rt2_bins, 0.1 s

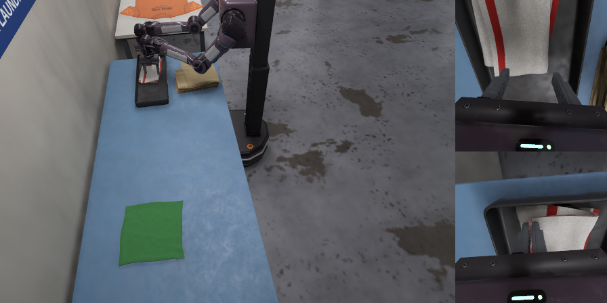R 669 -204 32, 4 1 -100, -99 -13 -5, 3. L 590 18 76, 7 0 -100, -100 5 -7, 70. Base. Camera 177 1471 1105, -3 -60 -80, -100 5 0

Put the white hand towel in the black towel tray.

0 128 127 129 128 128 128 255 128 128 128 128 128 128 94 128 128 128
